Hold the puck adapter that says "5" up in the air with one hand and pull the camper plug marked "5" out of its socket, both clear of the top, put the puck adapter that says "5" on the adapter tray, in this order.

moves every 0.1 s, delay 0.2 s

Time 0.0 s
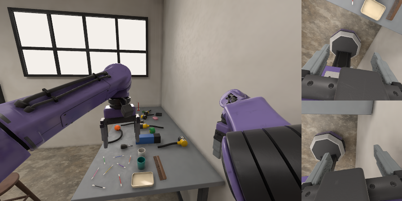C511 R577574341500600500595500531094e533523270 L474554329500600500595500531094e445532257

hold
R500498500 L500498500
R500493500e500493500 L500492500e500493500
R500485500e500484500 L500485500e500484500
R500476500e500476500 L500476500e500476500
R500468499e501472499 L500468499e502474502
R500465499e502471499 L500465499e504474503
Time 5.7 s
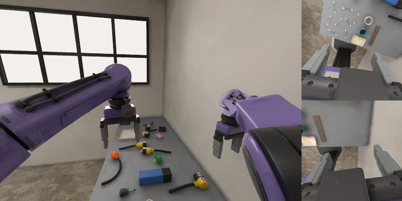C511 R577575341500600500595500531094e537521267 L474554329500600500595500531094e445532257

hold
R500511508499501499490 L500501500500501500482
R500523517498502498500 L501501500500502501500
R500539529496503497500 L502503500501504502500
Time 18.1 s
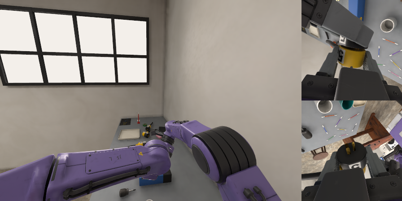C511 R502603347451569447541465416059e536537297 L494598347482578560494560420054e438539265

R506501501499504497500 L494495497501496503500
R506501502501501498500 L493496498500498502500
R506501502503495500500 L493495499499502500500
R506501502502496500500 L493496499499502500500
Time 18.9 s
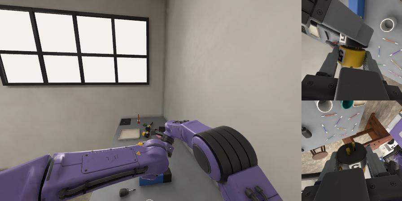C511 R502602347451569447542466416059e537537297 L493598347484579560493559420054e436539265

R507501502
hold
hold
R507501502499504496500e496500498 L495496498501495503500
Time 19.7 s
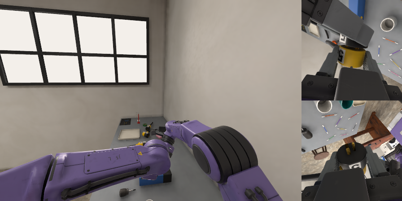C511 R502602347450569448540464415059e536537297 L493598346482578560494560420054e437539264

R505501502499504497500 L494496498501496503500
R506501501500501498500 L495496498500498502500
R506501502502496500500 L495495499499502501500e490502501
R506501502501499499500 L494496498500500501500
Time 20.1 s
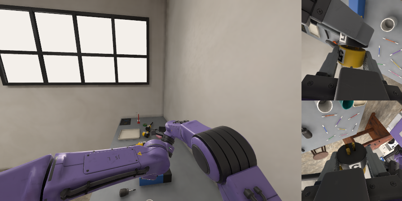C511 R502602347450569447541465416059e536537297 L493598347483578560494560420054e437539264

R505501502499505497500 L493496498501496503500
R505501502500502498500 L493496498500498502500
R507501502503496500500 L494495499499502501500
R507501502502499499500e497501500 L494495498500500501500
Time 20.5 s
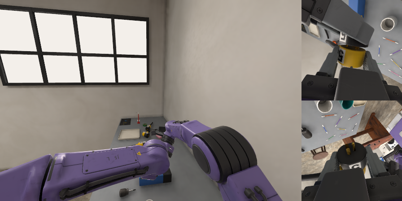C511 R502602347450569447540465416059e537537297 L493598346482578560494560420054e436539264

R506501502499505496500 L493495497501495503500
R506501502499505496500 L493495497501495503500
R507501502501501498500 L494495498500499502500
R507501502502498499500
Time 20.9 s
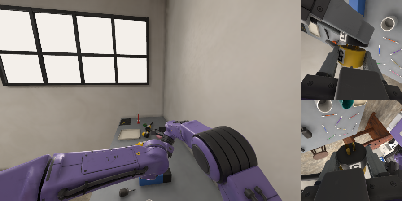C511 R502602347450569447541465416059e536537297 L493598346483578560493560420054e436539264

hold
L493496499
hold
hold
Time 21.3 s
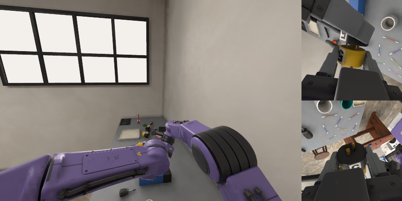C511 R502602347450569448540465415059e536537297 L492597346482578560494560420054e436539264

hold
R507501502499503497500 L495496498501497503500
R507501502499505497500 L495496498501496503500
R507501502501500499500 L495496499500500502500
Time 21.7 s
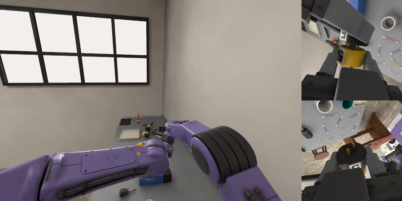C511 R502602347450569448540465415059e536537297 L492597346482578560494560420054e436539264

R506501502503494501500 L494496500498504500500
R506501502502497499500 L494496499499501501500
R505501501499503497500 L494496497501496503500
R505501501500502498500 L494496498500497502500
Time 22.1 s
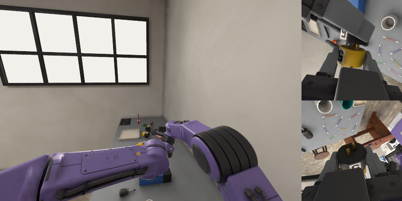C511 R502602348450569448540465415059e536537297 L492597346482578560494560420054e436539264

R504500500502496501500 L496496499499502500500
R503499500501498500500 L497497499500501500500e494502501
R500500500498504498500e496500498 L497498498502497502500
R499500500499502499500 L497499499501499501500
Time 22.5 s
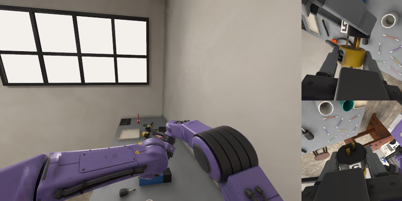C511 R503603348451570448541466415059e536537297 L490596346481579559493559420054e435538264

R500500500502495502500 L499498500499504499500
R501500499502495502500 L499498500499504498500
R500500500500500500500 L498498500500500500500
hold
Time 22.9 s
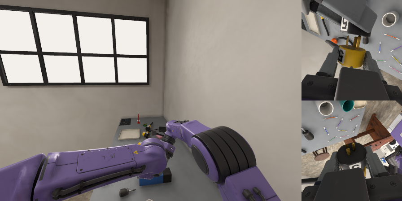C511 R504603348451570448541466416059e535537297 L490596346482578559493559420054e434538264

hold
hold
hold
L500499499501500500500
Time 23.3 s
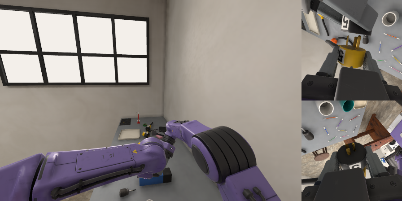C511 R504603348451570448540465415059e536537297 L489596346481578559493559420054e434538263

hold
L500499499
hold
R506502501
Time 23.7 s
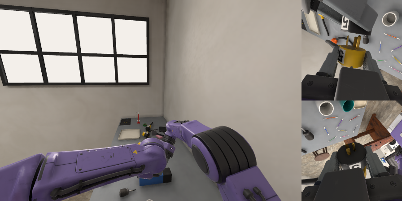C511 R504603348451570448540465415059e536537297 L490596346481578559493559420054e434538263

R516507504
R530512510501500499500 L505504502500502499500
R542515518504500497500 L515511505501507498500
R551515526507500495500e510512515 L527521510501513497500e501517515
